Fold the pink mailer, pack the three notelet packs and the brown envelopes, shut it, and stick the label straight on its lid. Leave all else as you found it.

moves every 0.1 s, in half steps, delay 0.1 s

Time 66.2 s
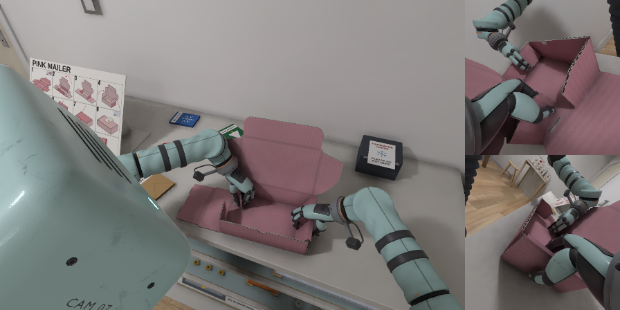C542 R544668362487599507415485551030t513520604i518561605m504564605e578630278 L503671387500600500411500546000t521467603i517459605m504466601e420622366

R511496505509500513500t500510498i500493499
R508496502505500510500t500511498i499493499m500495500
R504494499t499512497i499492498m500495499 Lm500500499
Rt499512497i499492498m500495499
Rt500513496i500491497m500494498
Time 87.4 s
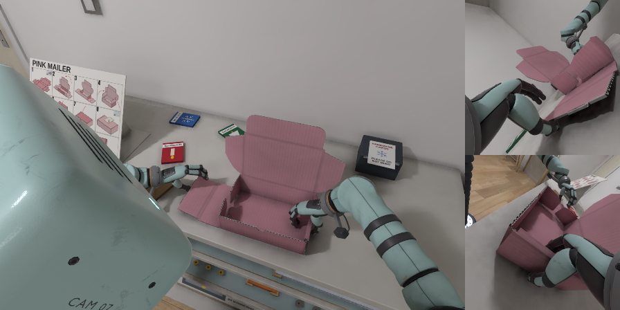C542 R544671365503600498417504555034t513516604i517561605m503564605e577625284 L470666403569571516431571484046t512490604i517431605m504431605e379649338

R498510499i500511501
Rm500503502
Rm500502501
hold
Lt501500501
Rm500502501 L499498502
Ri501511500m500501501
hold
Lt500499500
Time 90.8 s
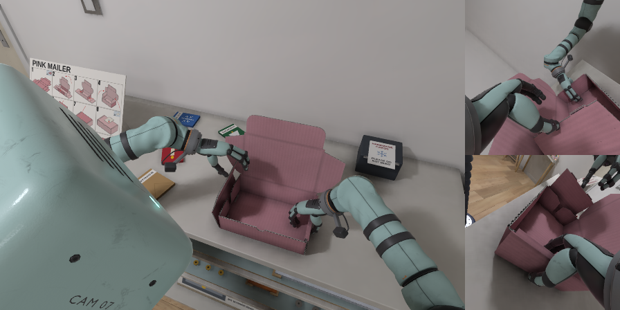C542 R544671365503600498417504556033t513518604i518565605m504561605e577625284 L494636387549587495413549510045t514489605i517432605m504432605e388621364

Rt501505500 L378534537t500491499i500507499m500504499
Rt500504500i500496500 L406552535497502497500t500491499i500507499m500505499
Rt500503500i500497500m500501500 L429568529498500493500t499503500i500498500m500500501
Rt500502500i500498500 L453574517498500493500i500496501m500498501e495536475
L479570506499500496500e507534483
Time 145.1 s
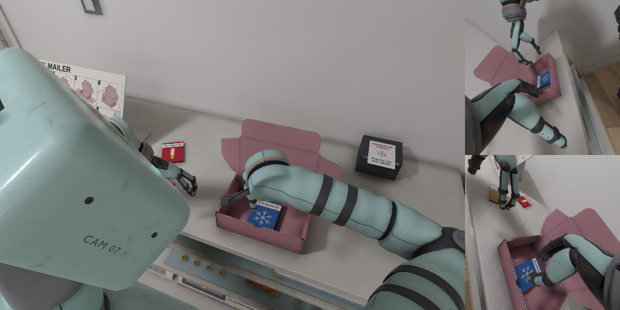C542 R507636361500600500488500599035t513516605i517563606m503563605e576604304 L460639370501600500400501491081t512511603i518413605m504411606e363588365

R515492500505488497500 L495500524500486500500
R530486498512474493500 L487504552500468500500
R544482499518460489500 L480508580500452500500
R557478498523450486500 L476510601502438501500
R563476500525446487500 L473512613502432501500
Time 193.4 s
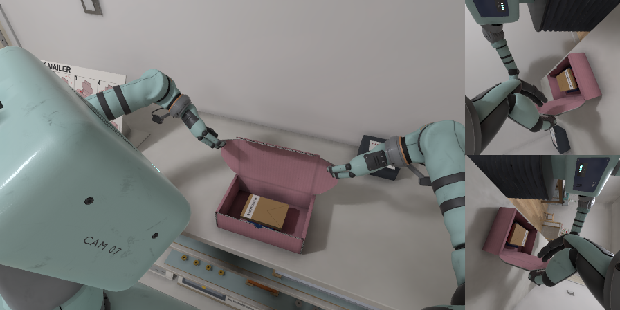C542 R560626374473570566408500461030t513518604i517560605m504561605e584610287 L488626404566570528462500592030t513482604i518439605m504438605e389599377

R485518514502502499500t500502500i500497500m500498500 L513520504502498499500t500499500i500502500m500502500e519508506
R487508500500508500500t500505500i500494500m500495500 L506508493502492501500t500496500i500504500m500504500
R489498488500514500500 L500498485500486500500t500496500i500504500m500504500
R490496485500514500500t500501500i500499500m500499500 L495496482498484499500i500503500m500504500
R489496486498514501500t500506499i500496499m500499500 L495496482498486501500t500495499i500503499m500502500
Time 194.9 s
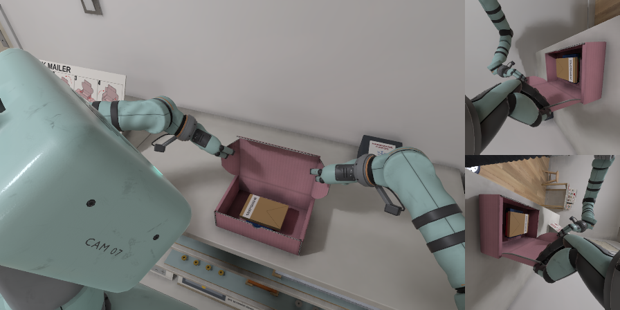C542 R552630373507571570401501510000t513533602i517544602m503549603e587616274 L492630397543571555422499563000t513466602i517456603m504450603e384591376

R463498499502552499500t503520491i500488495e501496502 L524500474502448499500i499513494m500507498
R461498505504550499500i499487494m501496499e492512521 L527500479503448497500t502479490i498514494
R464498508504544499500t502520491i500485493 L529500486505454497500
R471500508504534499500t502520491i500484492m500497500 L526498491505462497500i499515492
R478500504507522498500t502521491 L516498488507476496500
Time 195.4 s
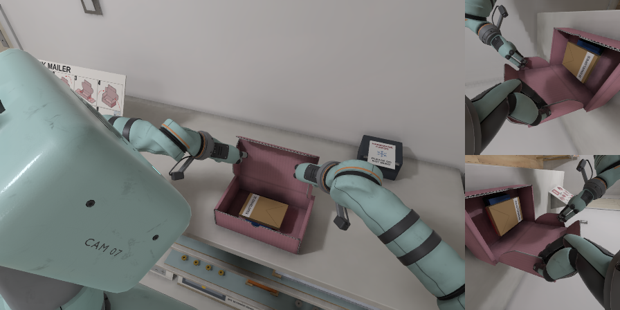C542 R543630373538569561415500553000t514534602i517544603m504545603e586616276 L498630392516569570403500522000t512465602i514455604m504454603e395595379

R485502495509510497500t502521490 L506500487509490497500i502517491m500504499
R487508481517502492500 L494508479518498495500
R486518471524498488500i499483491 L486516471528502492500
R485528460529494486500 L480526463533504489500
R486536456532494484500 L477534460533506489500
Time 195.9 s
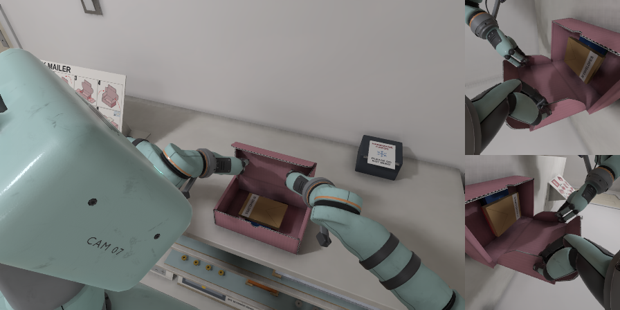C542 R540632369545556569418495557000t514534603i517544604m503545603e583625273 L498633387517556581402505517000t514465602i517455604m504455604e399603378

R485546458532494484500 L478542460533506489500t502479489m500502499
R487552461527494485500 L480550463532506491500e481566473
R491556466523494486500t501520490i499482490 L482552470529504494500e483554474
R495556474520494487500 L484550476525504495500e486546477
R497556480516494488500 L486548483520506497500t501479489i500518490m500501500
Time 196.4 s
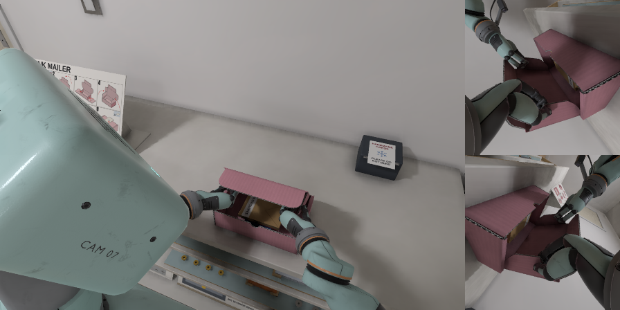C542 R537643359546529584414491550000t513535602i517544604m503545603e575640251 L493644377526529592403508524000t514465602i517455604m503455603e393621372

R498552487512496489500 L489546486517506499500
R498534491507498492500 L493528494
Ri500481489m500499500
hold
L501498498502500501500
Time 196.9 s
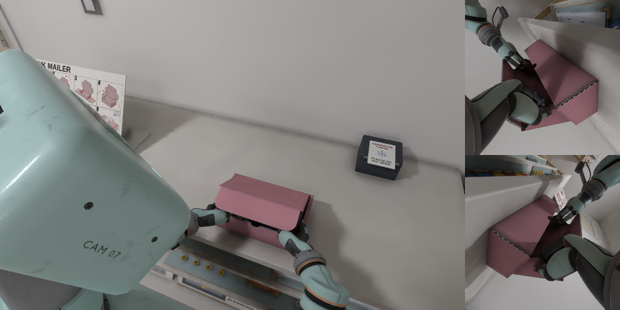C542 R536651356545518588412493547000t512535602i517544604m503546603e568647242 L491652375529520594404507528000t514465602i516455604m503455604e390628368

hold
Lt500480490i500519489m500501500
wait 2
Lt500488495i500511495m501500500
Lt500499500i499501500m500500499
Lt500501500i499499500m500499500
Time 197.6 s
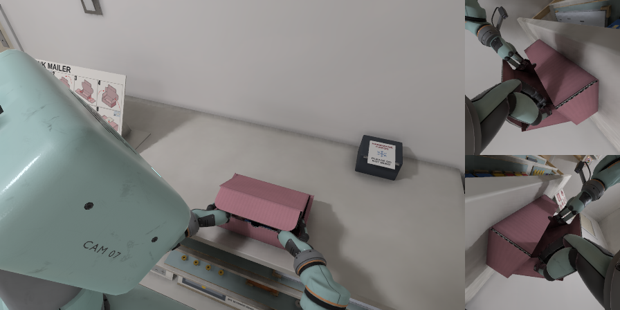C542 R536651356545518588412493547000t512535602i517544604m503546604e568647241 L491652375529519594404507528000t514465603i518455604m504455604e390628368

Rt503519491i499480488 Lt500501500i498498500m499498500
Lt500501499i499498499m500497500
Lt500501499i500497500m500497500
Lt499506500i500494501m500493501
Lt498508501i501493501m500493501
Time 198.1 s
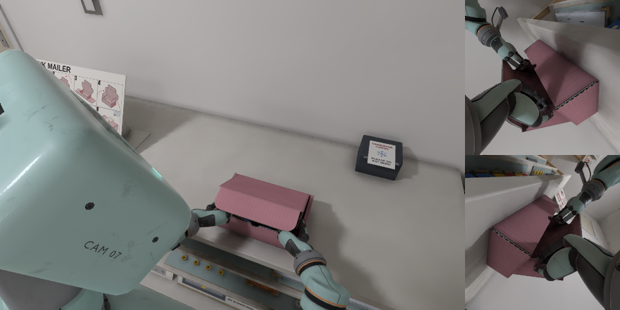C542 R536651356545518588412493547000t512534603i517544604m503546604e568647241 L491652375529519594404507528006t514470603i516451604m503451604e390628368

Rm500500501 Lt498509501m500494501
Lt498507501
L493494496500502500500i501498501
L484490491499506502500t499502501
Ri499480487m501498499 L477486479t499500500i500499500
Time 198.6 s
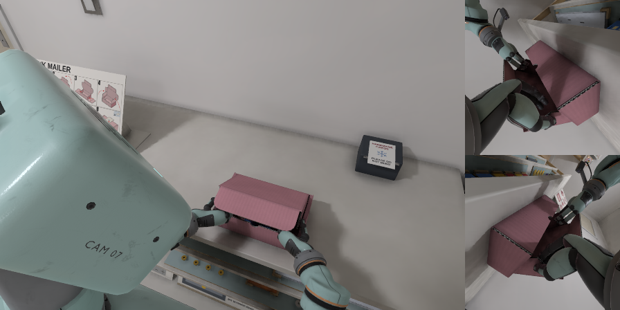C542 R536651356545518587412493547000t512534603i517543603m503546605e568647241 L491652374530519593405506530024t512481604i518444605m503445605e390627368

L477484458500502500500t500497500
L479484446t501496500e495514490
L479486444
L483486453501492490500
L486486469503474468500
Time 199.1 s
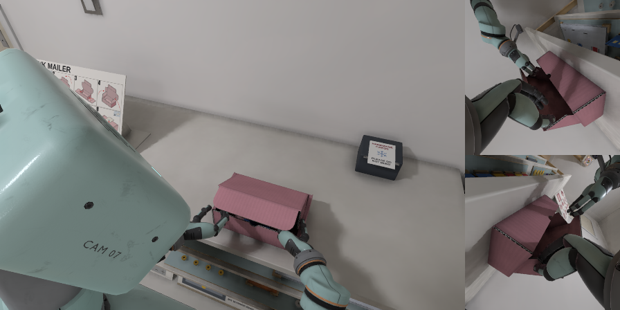C542 R536651356545519587412493547000t512534603i517543603m504546605e568647241 L485648362531519593405507531021t512478605i517444605m503445605e386629366

L488486484503468461500e523566457
L494490492502482478500e538502511
Le550452550
L500498500501498498500e558436557
Lm500499501e562434550
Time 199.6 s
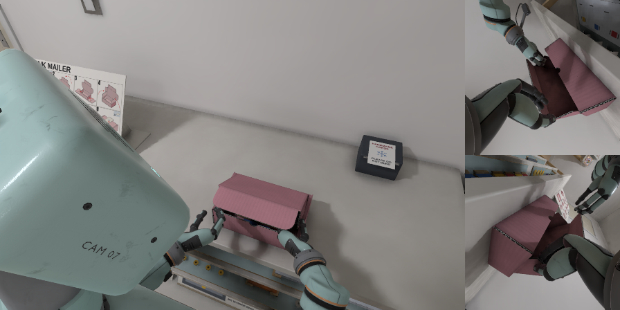C542 R536651356545519587412493547000t512534603i517543603m504546605e568647242 L483646359520513597405526516021t513478605i517444605m503445605e394635364

Le564434544
Le565436534
Rt504519491m500499499 Le565440526
Lm500499500e565442519
L497494497500488485500t500506500i500494500m500493500e538502497
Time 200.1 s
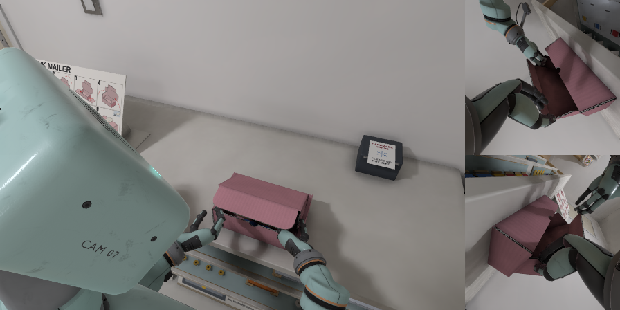C542 R536651356545519587412493547000t512534603i517543603m504546604e568647241 L483646359520512597405526516021t513478605i517444605m503444606e411618375

L492486491501470463500t500511499i500489500m500486499
L489482486501458448500t500511500m500484499
R500502500 L488480486502454444500t500507500m500487499
L486480485504454445500i500497500
L486480485506454445500m500501500
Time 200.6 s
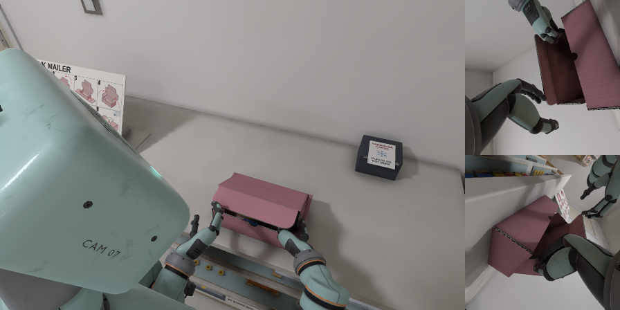C542 R536651356545519587412493547000t512534603i517543603m504547604e568647242 L480642356491510599422562487045t513488605i517433605m504428604e413638363

L488480486504456445500m500505501
L489480488502456444500
L501476490491462447500
L522470490477476449500
Rt505519492 L546466493462496459500m500501500
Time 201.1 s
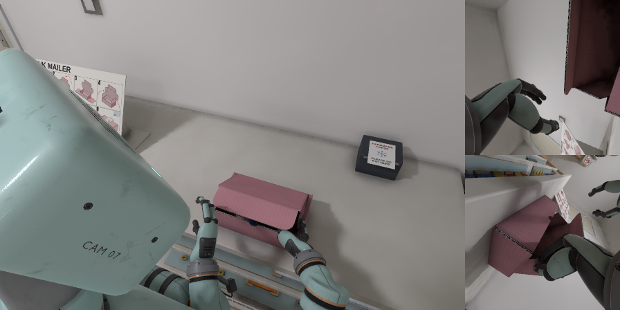C542 R536651356545519587412493547000t512534603i517543603m504547604e568647242 L478637353461527588473588461045t513489605i517432605m504432605e420659337

L566468497449520474500
L573470499443536481500e564480490
L577470502442540483500e560472501
L579470503442540483500e560466508
L579472503443540481500e556460515
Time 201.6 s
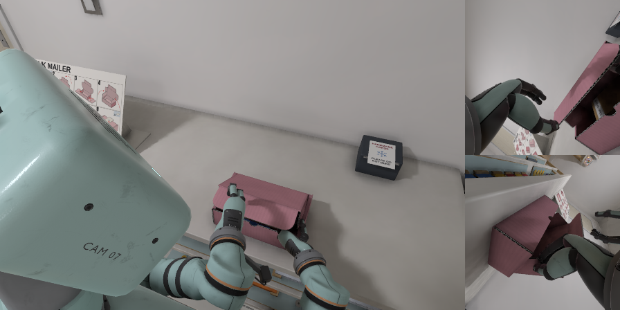C542 R536651356545519587412493547000t513534603i517543603m504547604e568647242 L498631352489574567479564426044t513489605i517432605m504432605e439656327

L574478510447538482500e543458530
Rm499499500 L569486521454532486500e530456546
L551494526470522489500e510462557
L526502526487512494500e491472560
L509504519e486480546
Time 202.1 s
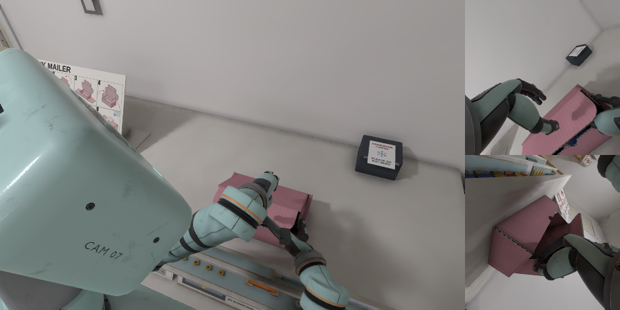C542 R536651356545519587412493547000t513534603i517543603m503547605e568647242 L517628356512594532464535413044t513489605i517432605m504432605e450646335

hold
hold
L498498499
hold
hold
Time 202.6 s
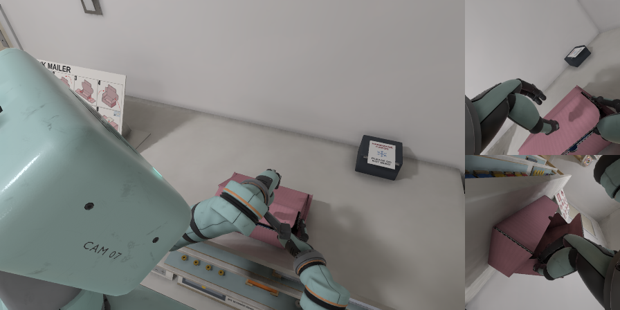C542 R536651356545519587412493547000t513534603i517543603m503547605e568647242 L518629357513594532463534414044t513489605i517432605m504432605e448643341

hold
L498500499
L500506500e494494515
L501514502e489492524
L500518506e487492523
L498514506e489496517
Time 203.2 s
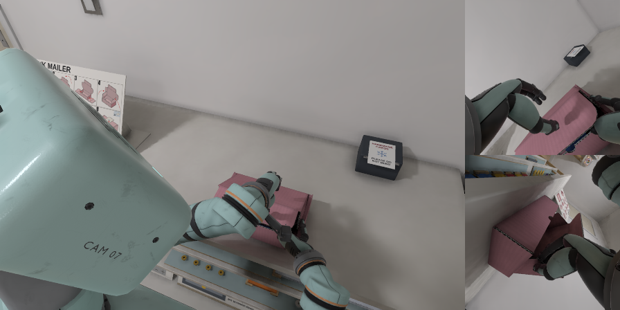C542 R536651356545519587412493547000t513534603i517543603m503547605e568647242 L518632358513594532463535414044t513489605i517432605m504432605e447642344

Rt503514494i499485491m501500500 L499508502e493496510
Rt501505498i500495497m501500500 L499504502e496498505
Rt500499500i500501500m500501500 Le499498504
Ri500501500m499501500
Rt500498500i500501500m499502500
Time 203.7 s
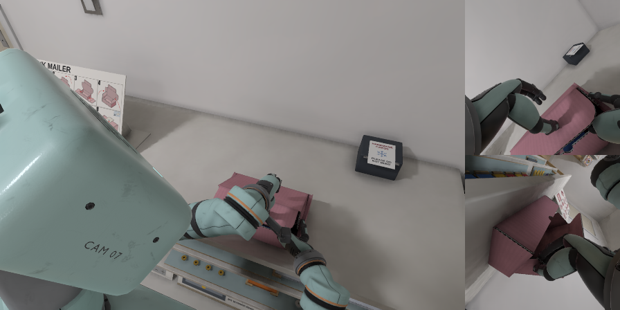C542 R536652356545519587412493547001t512533603i518545603m504548605e568647242 L518634359513594532463534414044t513489605i517432605m504432605e445642346

R500500500t500498500i500502500m500503500 L497496497
Rt500493500i500506500m500506500
Rt500492501i500510501m500506500
hold
Ri500505502m500503501
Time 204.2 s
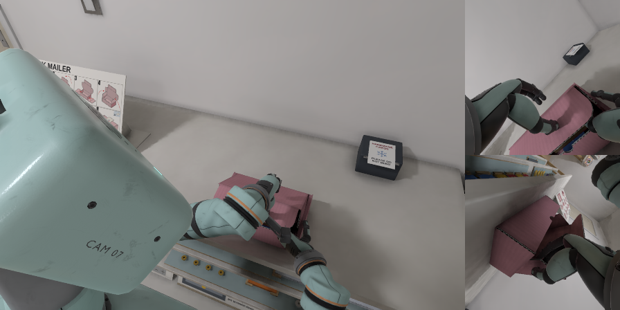C542 R536652356545519587412493547015t512526604i518553604m503554605e568647242 L518634359513594532462534414044t513489605i517432605m504432605e445642346

R497496497
R486490490t501499500
R477486479499500498500
R472486467
R473486457
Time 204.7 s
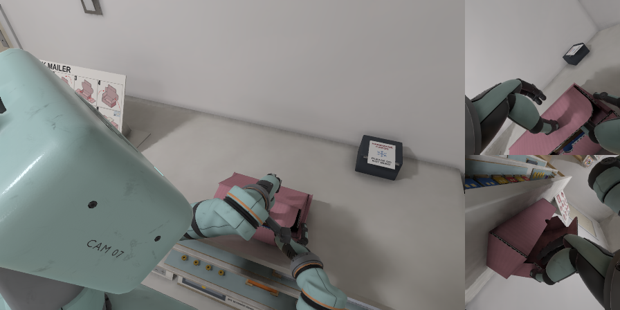C542 R533651353545519587412494547020t513523604i518556606m503556606e567647240 L518634359513594532462534414044t513489605i517432605m504432605e445642346

R473486450
R477486451501502504500
R505488464498512527500
R536492477495522551500t500497501i500502500m500503500
R549492481495528559500t500491501i500508500m500508500
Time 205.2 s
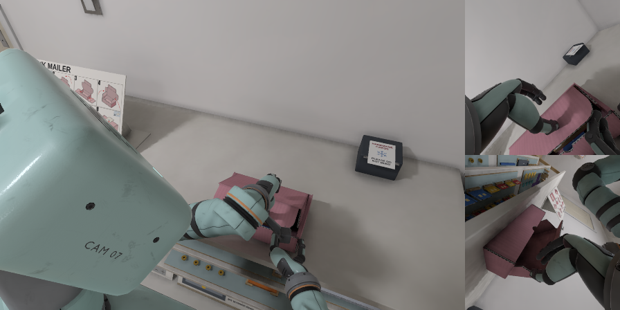C542 R531648342547527584417482553020t513523604i518556606m503556606e562648229 L518634359513594532462534414044t513489605i517432605m504432605e445642346

R553492482492528560500t500486500i500513499m500513499
R555492485492528562500t500483500i500517500m501516500
R556494487491526560500t500482500i500518500m501518500
R560496508481516557500t500482499i500515500m500518500e533482514
R563500533473502550500t500487499i500510500e592446548
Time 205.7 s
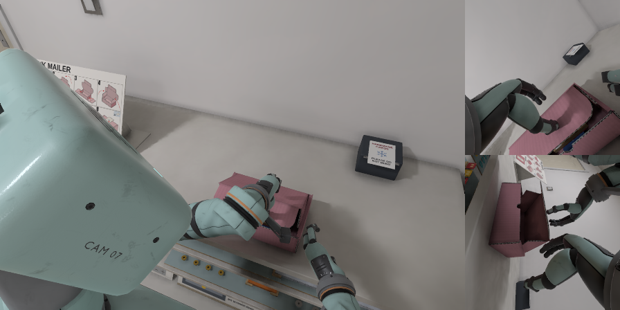C542 R547648337539562568453449572062t513502605i518577606m504577606e556649221 L518634359513594532462534414044t513489605i517432605m504432605e445642346

R556506565463480535500i500507499e643388588
R549512588454462522500e655334625
R549508588454460513500e614328634
R555504581459466511500i500501500
R553504582461464511500
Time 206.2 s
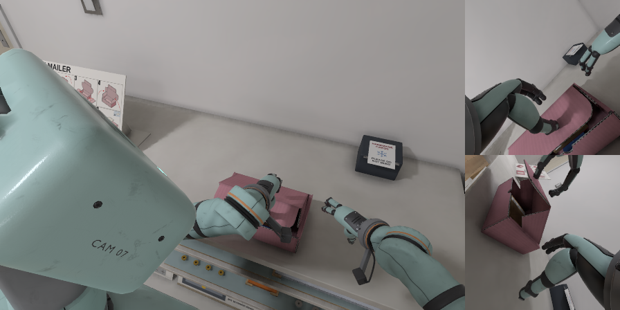C542 R562653357507590542447467578081t513492604i518586605m503586605e588617247 L519634359513594532462534414044t513489605i517432605m504432605e445642346

R544506590460458515500
R513510589464460516500
R466520580476474510500
R438526561487488502500
R439522536
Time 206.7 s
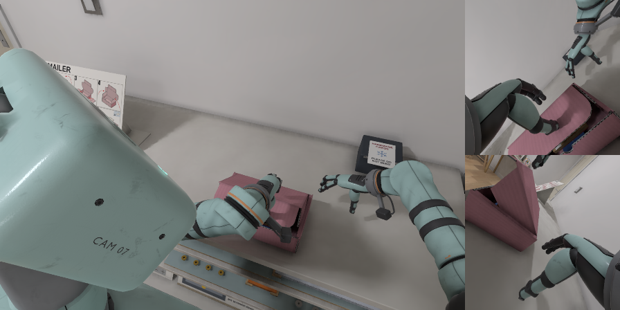C542 R564658379487598513426482565081t513492604i518586605m503586605e583615285 L519634359513594532462534414044t513489605i517432605m504432605e445642346

R455512518
R477504506500500500500
hold
hold
hold
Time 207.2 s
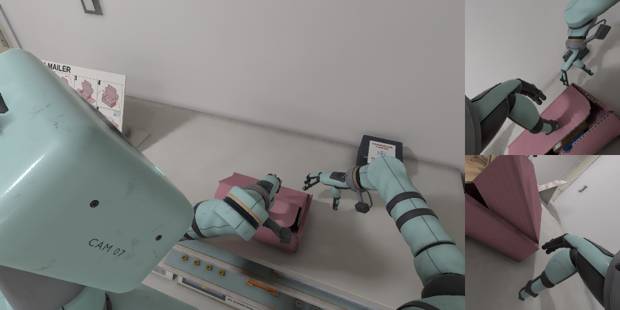C542 R557661383487599511426483565081t513492604i518586605m503586605e579617293 L518634359513594532462534414044t513489605i517432605m504432605e445642345

hold
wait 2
R490498499 L498500499
R481502501 L496502499
R470504504 L497504497
R463504504 L497506495t500500499
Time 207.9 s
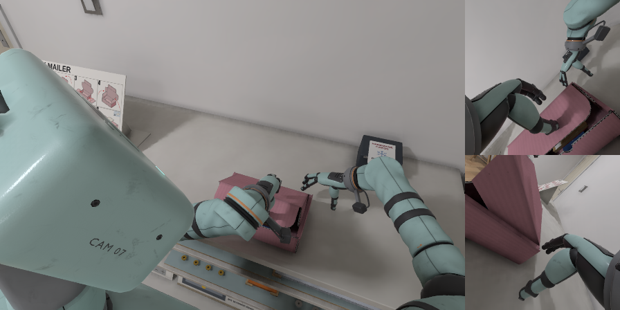C542 R555661383487599511426483565081t513492604i518586605m503586605e579618293 L518635359513594532463534414044t513489605i517432605m504432605e445642346

R462506503 L497504497
R462506501 L497502497
R470502497 L498504501502500499500t500501500
R479500492 L501506504507500496500t500500501
R488500492 L501510504517500492500t500496501i500503500m500502500
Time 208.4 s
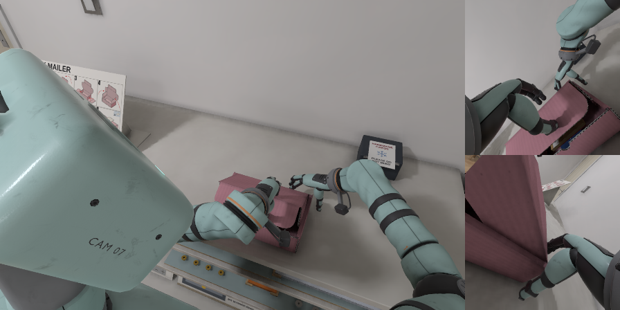C542 R546664384487599511426483565081t513492604i518586605m503586605e577620294 L518637359514594532463535414044t513488604i517432605m504432605e444643346

L499516504526500489500t501489499i500506499m500503499e472482538
L498520506529500486500t502482497i500511499m500506499e472480540
L498524506529500486500t502481497i500511499m500506499e478482533
Ri502499500 L500522508529500488500t500502501i500498501m500500501
L501520511526500489500t499507501
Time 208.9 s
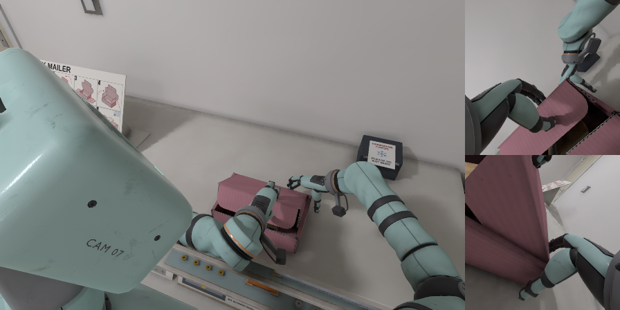C542 R545664383487598511426483565081t513492604i516587605m503586605e577620293 L519641360523582553468557425029t513480604i518440604m504437604e438639354

Ri503499501 L502518509517500492500t499509501i500493501
Ri503500501 L499518504i500497500m500499500
Ri503499501 L496518499t500502500i500500499
Ri503498501 L495520496i500501500
L495520494t500499500
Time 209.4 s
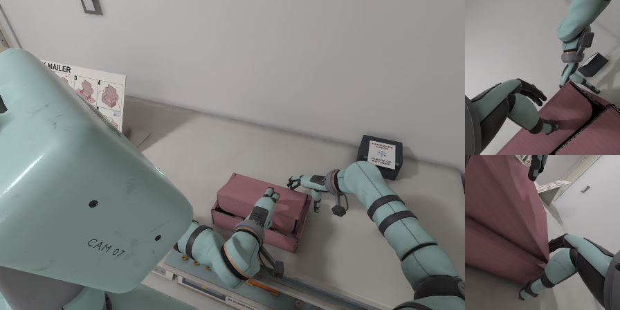C542 R545664384487598511426483565081t513492604i517588605m503586605e577620293 L519646361527573562471568433042t513490605i518435605m504436605e436639355

Ri504498501 L494518492t500497500
L495510494
Ri503497501 Lt499496500
Lt499495500
hold
Lt500495500
Lt500494500
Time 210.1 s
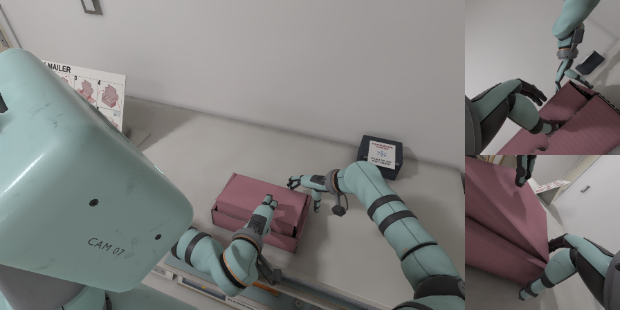C542 R545664384487598511427483566081t513492604i518586605m503586605e577620293 L519650360527573562471568433041t513489604i518435606m504435605e435641354

hold
Lt500494500
Lt500494500
Lt500493500
hold
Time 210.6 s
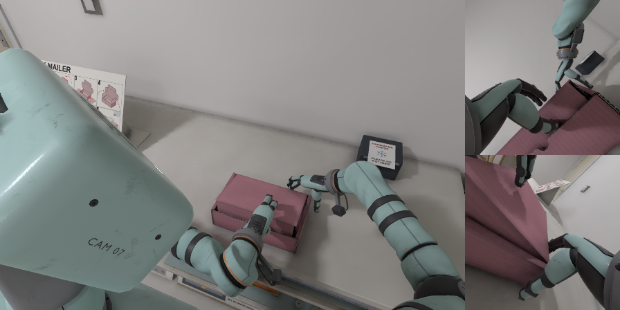C542 R545664384487598511427483566081t513492604i518586605m503586605e577620293 L519650360527573562471568433040t513488605i518435606m504435605e435641354

hold
hold
L496494499500500500500
L488486490488500505500t500498500i500497500m500496500e498502499
L479482479476500510500t500498499i500498500m500498500e497512491
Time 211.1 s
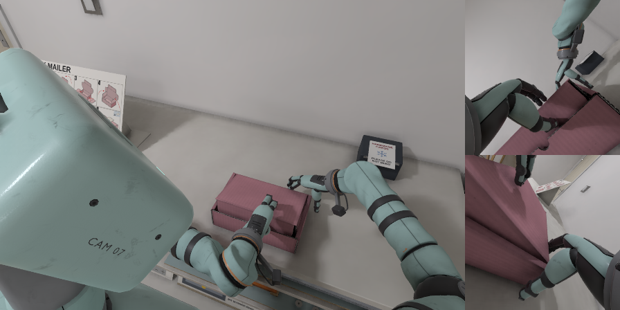C542 R545664384487598511426483566081t513492604i518586605m503586605e577620293 L518650359526575561470567432037t513485605i518435606m504435605e435641354

L482494478471502512500t499504500i500495500m500495500
Ri499500500 L489510482471502512500t500507500m500496500
L493522488474500511500t500507500
Ri498501499 L495528490476500510500t500505500
L496528493481500509500
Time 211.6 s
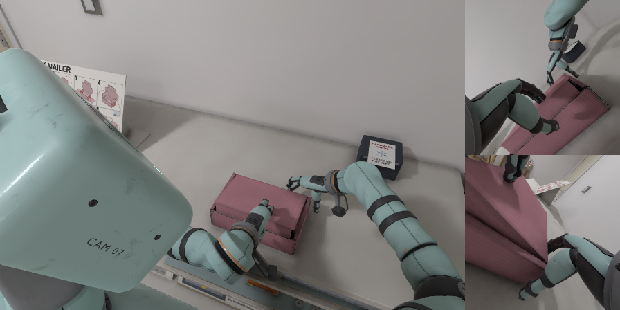C542 R545664383487599511426483565081t513492604i519585606m503586605e577620293 L515653354518590539463543418048t513490605i518429606m504429605e434646349

R500494500 L495524494486500506500
R507480496e506486500 L497518497493500504500
R519462493i500501500e512476495 L496514499m500503500
R530444490500502500500e517470492
R542430492502504501500t500504501i500495501m500497500e520464489 L498498499t500498500i500502500
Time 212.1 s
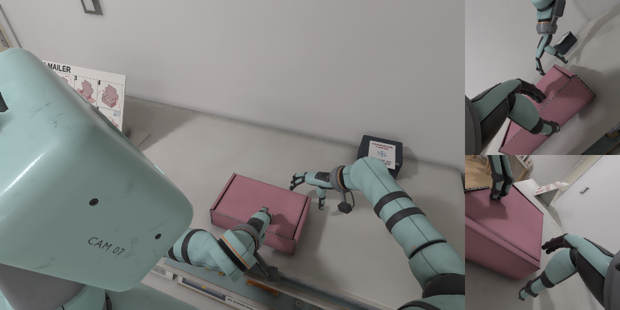C542 R548659383487598511426483565081t513492604i518586605m503586605e579617292 L514658353514594531462534414051t512492605i518429606m504427605e434648347

R557426498508514502500t500510501i500489501m500492500 L498482499t500492500i500507500m500509500
R569430506513528504500t500513500i500487500m500488500 L496464501t500490500i500510500m500512500e508492502
R576446517522544504500t500511500i500490500m500488500 L491444510500510500500t501493499i500504499m500502499e500482521
R578464525527554506500t500508499i500490499m500488500 L483436522499522502500t500500499i500502500m500501500e482468547
R576474531529558507500t500510500i500489500m500488500 L468456545496538505500t500500499i500501500m500501500
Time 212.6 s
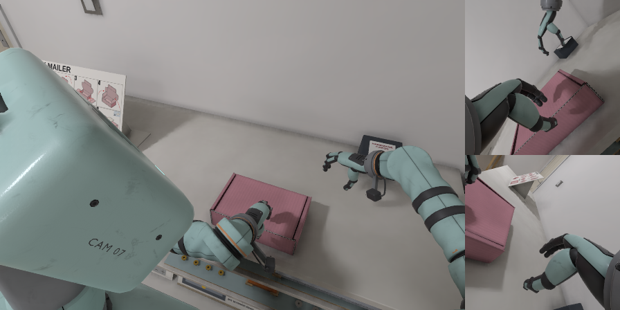C542 R567642385489596527446471579055t513505605i518572606m503573605e585609285 L513650355515594530457534416034t513483604i517437605m504435605e434647348

R576476533529560507500t500512500i500488500m500488500 L456482562496552507500t501490498i500509498m500506499
R576476533529562507500t500512500i500490500m500489500 L452492569496558507500t500499501i500502500m500502500
R572474532532560505500t500509500i500495500m500495500e497520497 L453494567496560507500t500497500i500503500m500502500
R571472534532558505500t500503500i500497500m500496500e478562510 L453494565494562507500t501489498i500508499m500505499
R570474531532558505500t500499500i500499500m500499500 L455494566494560507500t500497500i500502500m500501500
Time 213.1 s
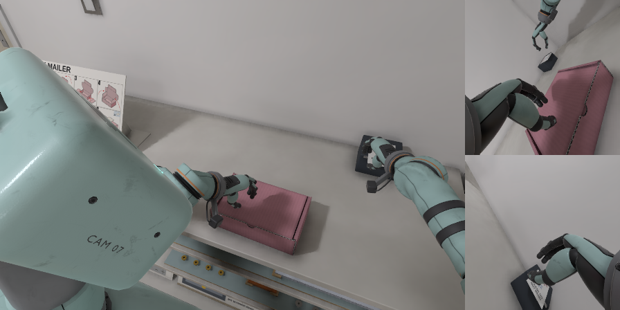C542 R589635396506584554497446584026t513520605i518558605m503558605e587610278 L502646371520596518419527448028t513480604i518441605m504439605e407627371

R562480525526550504500t500505499i500495499m500496499 L455494568494560507500t500503501i500497501
R545488518518536503500t500502500i500499500m500499500 L454494570494560507500
R522494509510520501500t500505499i500497499m500498499 L454492572494558505500
Rt500499500i500502500m500501500 L456492570496556505500
Rt500499500 L467492555497546503500
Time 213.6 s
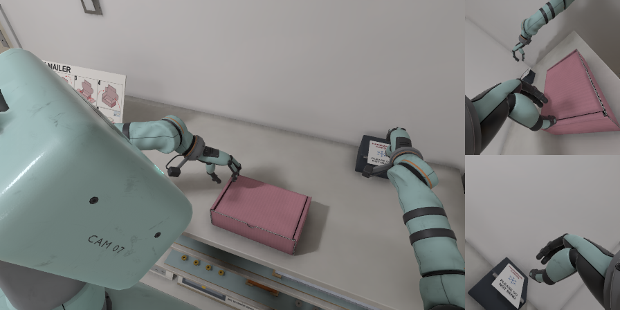C542 R602631401522575563525434570020t513523604i518555605m503556605e578627285 L490645390519598502402519499028t513481605i518440606m504440605e388607375

L477494537497534503500
L487498517498520501500
hold
hold
hold
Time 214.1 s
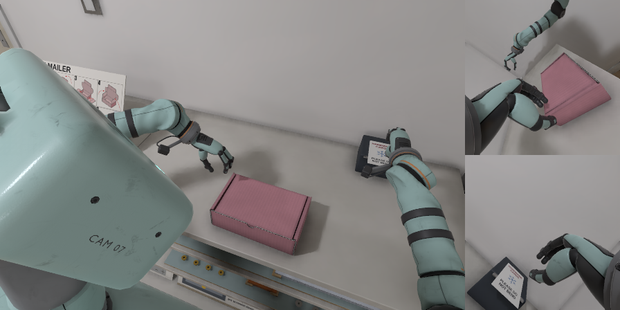C542 R602631401522574563525433570023t513522604i518557605m503557605e578628285 L486645396517598496404518521028t513481605i518440606m504440605e390607376

hold
R500516500500504500500
R501536502500506500500
R503554503502508499500
R505566506507508496500
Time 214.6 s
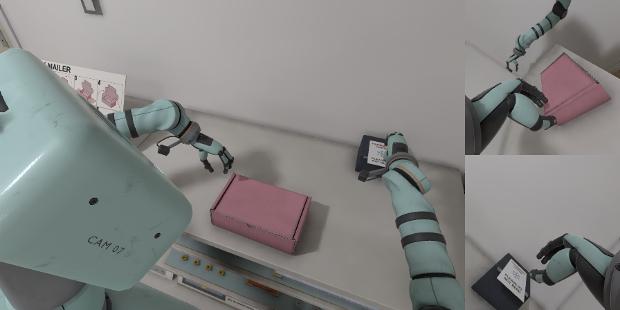C542 R602637402524574563527433569023t513522604i518557605m503557605e576630286 L486645396517598496404518520028t513481605i518440606m504440605e390606376

R505562510521506492500
R507554512531502486500
R508544517531502486500
R506536521527502487500
R504522520517500491500
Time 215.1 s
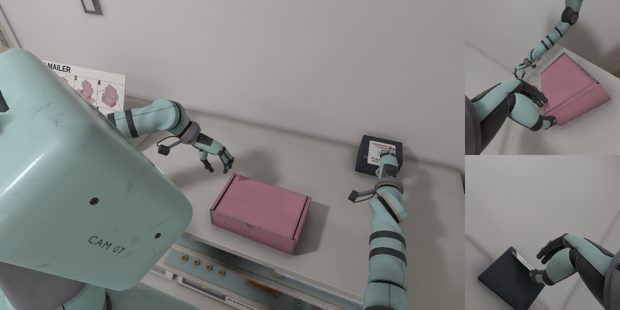C542 R605652406532557576523418552023t513522604i518557605m503557605e560644292 L486645396517598496404518520028t513481605i518440606m504440605e390606376

R502508515510500495500t500503500i500499500m500498500
R500500506t500505500i500497500m500496500
Rm500496500
Rt500504500i500497500m500496500
Rt500504500i500496500m500496500
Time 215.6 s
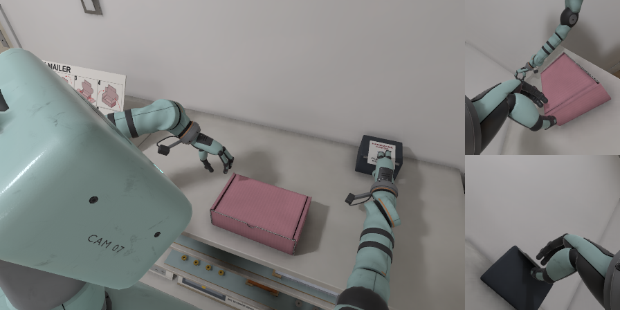C542 R606655410534550579519414546016t513526604i518554605m503553605e553643300 L486645396517598496404518520028t513481605i518440606m504440605e390606376

Rt500504500m500496500
Rt500504500i500496500m500495500
Rt500504500i500496500m500495500
Rt500504500i500496500m500495500
Rt500504500i500496500m500495500
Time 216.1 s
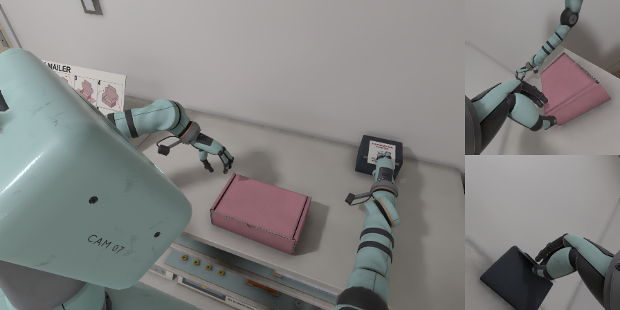C542 R606655410534550579520414546004t513531604i518549605m503546605e553643300 L486645396517598496404518520028t513481605i518440606m504440605e390606376

Ri500496500m501500500
Rt500499500i500496501
Ri500495500
R501496498t500508497i499496498m500495498
Rt501517493i499492495m500493497
